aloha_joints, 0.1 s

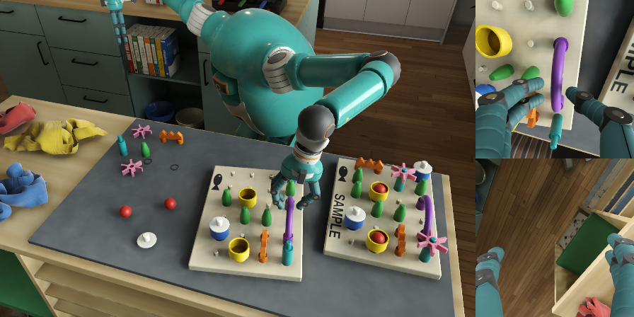R joints 141 111 -81 117 119 -110 -30, 364 -377 1057, 0 1 -100, 32 95 1, 126, tips 0 -75 146, 12 74 147, -12 74 147. L joints 100 130 -77 95 118 -85 -54, 352 590 964, 11 -9 -99, -72 68 -14, 27, tips 0 23 146, 12 -21 147, -12 -21 147. Torso joints 371. Base. Camera 820 1061 1661, -43 -63 -65, -82 57 -2
[1.746, 2.277, -1.339, 1.661, 2.052, -1.479, -0.936, 0.21, 0.000, 0.023, 0.146, 0.012, -0.021, 0.147, -0.012, -0.021, 0.147, 2.466, 1.931, -1.417, 2.037, 2.073, -1.927, -0.530, 1.00, 0.000, -0.075, 0.146, 0.012, 0.074, 0.147, -0.012, 0.074, 0.147, 0.371, 0.000, 0.000, 0.000]

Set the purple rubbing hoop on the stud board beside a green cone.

[1.735, 2.259, -1.300, 1.651, 2.028, -1.524, -0.913, 0.12, 0.000, 0.016, 0.146, 0.012, -0.017, 0.147, -0.012, -0.015, 0.147, 2.465, 1.930, -1.417, 2.036, 2.073, -1.927, -0.531, 1.00, 0.000, -0.075, 0.146, 0.012, 0.074, 0.147, -0.012, 0.074, 0.147, 0.371, 0.000, 0.000, 0.000]
